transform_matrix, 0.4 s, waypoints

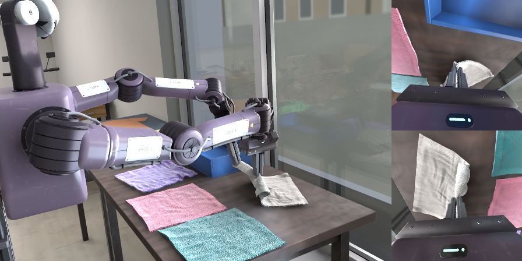R 682 -3 88, 0 8 -100, -100 0 0, 4. L 693 142 83, 3 -38 -93, 100 9 0, 4. Base. Camera -3 -993 544, 42 87 -25, 89 -45 -8
right matrix: 0.002 -1.000 -0.001 0.682 -0.997 -0.002 0.079 -0.003 -0.079 0.001 -0.997 0.088; gripper: 0.004
left matrix: -0.087 0.996 0.032 0.693 0.921 0.092 -0.378 0.142 -0.379 -0.004 -0.925 0.083; gripper: 0.004
base: 0.000 0.000 0.000

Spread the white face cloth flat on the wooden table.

right matrix: -0.002 -1.000 0.000 0.681 -0.996 0.002 0.086 -0.009 -0.086 0.000 -0.996 0.089; gripper: 0.000
left matrix: -0.077 0.996 0.036 0.692 0.924 0.085 -0.372 0.135 -0.374 0.004 -0.928 0.085; gripper: 0.002
base: 0.000 0.009 0.000
